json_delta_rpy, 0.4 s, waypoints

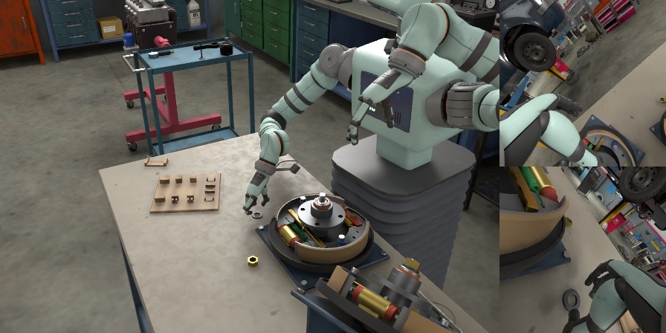R 455 -109 19, 0 -1 -100, 97 26 0, 27, tips 13 12 91, 13 67 91, 5 37 62. L 444 280 434, 0 0 -100, -100 0 0, 81, tips 13 10 103, 18 -89 104, 3 -90 105. Base. Camera 1031 804 814, -45 -73 -51, -84 54 -3

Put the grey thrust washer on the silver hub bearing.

{"right": {"position": {"x": -0.3, "y": 0.7, "z": -23.1}, "rotation": {"roll": -0.1, "pitch": 0.1, "yaw": 0.5}, "thumb": {"thumb_x": 0.1, "thumb_y": 0.7, "thumb_z": -0.5}, "index": {"index_x": 0.0, "index_y": -0.1, "index_z": 0.1}, "middle": {"middle_x": 0.0, "middle_y": 0.3, "middle_z": -0.1}}, "left": {"position": {"x": 0.0, "y": -0.1, "z": 0.0}}, "base": {"forward": 0.1, "left": 0.1, "turn_left": 0.0}}
